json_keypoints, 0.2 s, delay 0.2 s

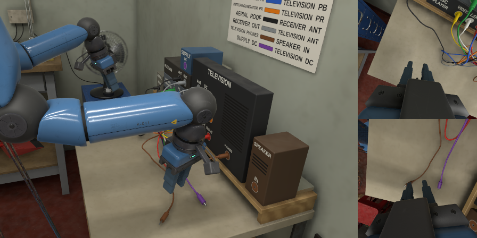R 466 -200 865, -10 21 -97, 91 41 0, 27. L 428 338 933, 33 8 -94, 25 -97 0, 27. Base. Camera 235 -730 1308, 36 83 -43, 92 -38 5
{"right": {"points": [477.6, -225.3, 981.4, 444.8, -209.8, 864.7, 487.3, -190.9, 864.5]}, "left": {"points": [388.0, 328.1, 1045.7, 433.7, 315.6, 933.0, 421.8, 360.7, 932.8]}, "base": [0.0, 0.0, 0.000]}

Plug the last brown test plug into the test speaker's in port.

{"right": {"points": [483.9, -225.0, 970.5, 446.1, -227.4, 854.3, 472.3, -188.9, 854.3]}, "left": {"points": [388.0, 328.2, 1045.6, 433.7, 315.7, 932.9, 421.9, 360.8, 932.7]}, "base": [0.1, 0.0, 0.000]}
